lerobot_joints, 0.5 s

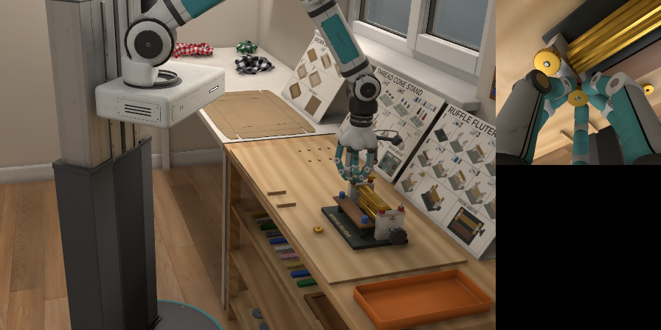R joints -25 47 100 0 33 165, 548 228 123, 0 0 -100, -77 -64 0, 22, tips 0 -17 146, 16 -2 145, 14 13 146, -9 19 147, -15 -12 145. Torso joints 767. Base. Camera 838 -1254 792, -35 85 -40, 92 39 3
{"j1.pos": -24.9, "j2.pos": 47.1, "j3.pos": 100.2, "j4.pos": 0.0, "j5.pos": 32.6, "j6.pos": 165.4, "grip.pos": 14, "thumb_x.pos": 0.0, "thumb_y.pos": -17.0, "thumb_z.pos": 146.2, "index_x.pos": 16.3, "index_y.pos": -2.1, "index_z.pos": 145.3, "middle_x.pos": 13.8, "middle_y.pos": 12.5, "middle_z.pos": 146.2, "ring_x.pos": -8.9, "ring_y.pos": 19.5, "ring_z.pos": 147.4, "little_x.pos": -14.5, "little_y.pos": -12.2, "little_z.pos": 145.4, "t1.pos": 766.5, "forward.pos": 0.0, "left.pos": 0.0, "turn_left.pos": 0.0}

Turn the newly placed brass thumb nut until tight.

{"j1.pos": -24.9, "j2.pos": 43.7, "j3.pos": 102.3, "j4.pos": -0.2, "j5.pos": 33.6, "j6.pos": 164.0, "grip.pos": 21, "thumb_x.pos": 0.0, "thumb_y.pos": -24.8, "thumb_z.pos": 145.7, "index_x.pos": 23.1, "index_y.pos": -4.3, "index_z.pos": 145.1, "middle_x.pos": 16.1, "middle_y.pos": 20.1, "middle_z.pos": 145.5, "ring_x.pos": -14.5, "ring_y.pos": 23.7, "ring_z.pos": 146.5, "little_x.pos": -21.3, "little_y.pos": -12.7, "little_z.pos": 145.5, "t1.pos": 766.6, "forward.pos": 0.1, "left.pos": -0.1, "turn_left.pos": 0.0}
